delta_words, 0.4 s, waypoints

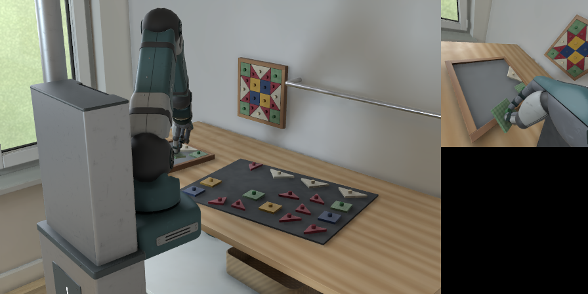R -145 633 1729, -23 97 -1, 38 10 92, 1, tips 14 33 124, 16 55 126, 7 44 69. Base. Camera 710, 0 34 94, 100 0 0

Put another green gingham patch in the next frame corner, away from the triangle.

R left 40 down 10 away 10 tipleft 3 close 1t501506499i501495498m500500500 B500500500
